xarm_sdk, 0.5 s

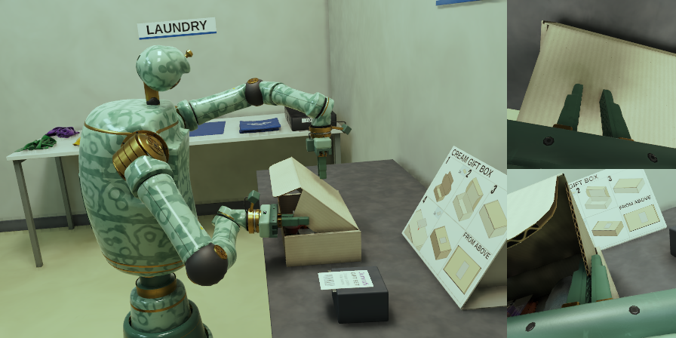R 463 -156 128, 100 -9 -3, -9 -99 -9, 3. L 548 79 183, -1 -1 -100, 0 -100 1, 24. Base. Camera 347 -1405 638, -1 96 -27, 100 -1 -8
right.set_servo_cartesian([463.3, -155.8, 128.4, -105.9, -84.5, -79.1])
right.set_gripper_position(23)
left.set_servo_cartesian([548.5, 79.2, 182.5, 179.7, 0.5, 0.0])
left.set_gripper_position(182)
base.move(0.0, 0.0, 0.0)

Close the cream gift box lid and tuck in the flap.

right.set_servo_cartesian([463.7, -156.5, 127.7, -107.9, -84.2, -77.5])
right.set_gripper_position(36)
left.set_servo_cartesian([545.3, 79.8, 178.6, 179.6, 0.4, 0.0])
base.move(-0.1, 0.0, 0.0)
